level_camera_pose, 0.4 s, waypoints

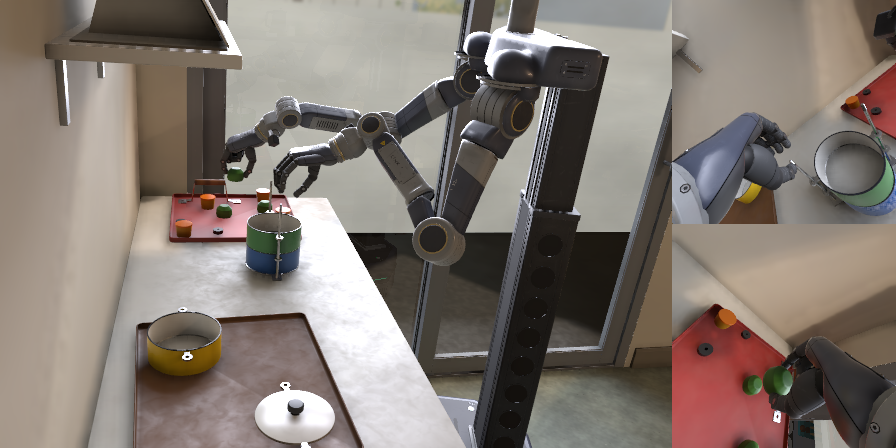R -240 551 1707, -14 96 23, -99 -13 -7, 25, tips 16 19 124, 15 74 125, 6 45 63, -10 42 56, -22 42 51. L -68 476 1380, -36 93 -3, 93 36 8, 24, tips 15 -27 124, 21 -67 126, 4 -66 125, -13 -67 122, -28 -69 109. Base. Camera 706, 3 37 93, 100 -9 0
R440638677486596523401487493025t500500500i500500500m500500500r500500500l500500500 L483619595464593497593536508024t500500500i500500500m500500500r500500500l500500500 B500500500

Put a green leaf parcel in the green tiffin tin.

R452618650492596526402488517010t501514497i502485497l501500500 L474624560464593498593537506024i500499500
